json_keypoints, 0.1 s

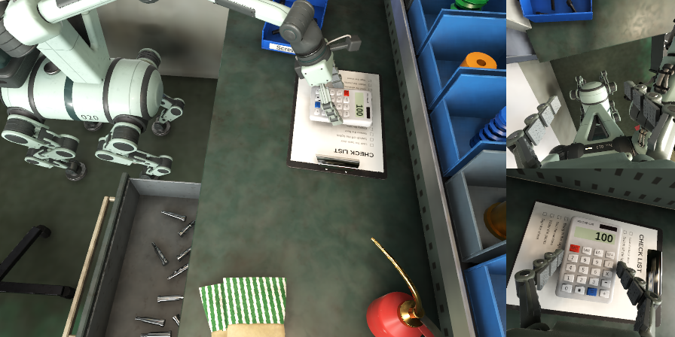R 852 -290 255, 52 -5 -86, -8 -100 1, 99. L 480 -40 475, 0 0 -100, 0 -100 0, 116. Camera 672 -837 900, -1 48 -88, 100 7 2
{"right": {"points": [790.0, -284.1, 357.4, 856.6, -230.8, 254.1, 847.2, -349.4, 255.5]}, "left": {"points": [480.3, -40.3, 595.0, 480.4, -108.4, 475.0, 480.3, 27.6, 475.0]}}

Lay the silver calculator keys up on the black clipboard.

{"right": {"points": [790.0, -284.1, 344.4, 856.0, -237.8, 241.2, 847.8, -342.5, 242.4]}, "left": {"points": [479.9, -40.2, 595.3, 480.1, -108.2, 475.3, 480.0, 27.8, 475.2]}}
